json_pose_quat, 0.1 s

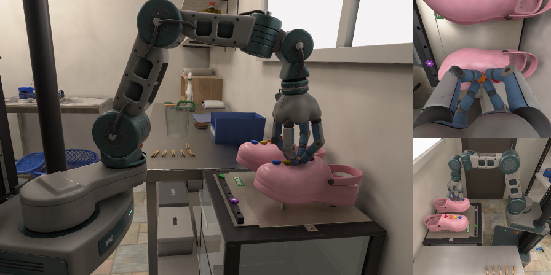R 583 173 145, 17 4 -98, 85 -52 13, 12, tips 0 -16 156, 21 0 157, 0 15 156, -19 0 157. Base. Camera 425 -481 366, -10 96 -27, 99 12 3
{"arm": {"position": [0.583, 0.173, 0.145], "rotation": [0.024, 0.867, 0.489, 0.086], "gripper": 0.012, "thumb": [0.000, -0.016, 0.156], "index": [0.021, 0.000, 0.157], "middle": [0.000, 0.015, 0.156], "ring": [-0.019, 0.000, 0.157]}, "base": [0.000, 0.000, 0.000]}

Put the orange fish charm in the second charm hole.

{"arm": {"position": [0.584, 0.173, 0.145], "gripper": 0.014, "thumb": [0.000, -0.018, 0.156], "index": [0.023, 0.000, 0.157], "middle": [0.000, 0.017, 0.156], "ring": [-0.021, 0.000, 0.157]}}
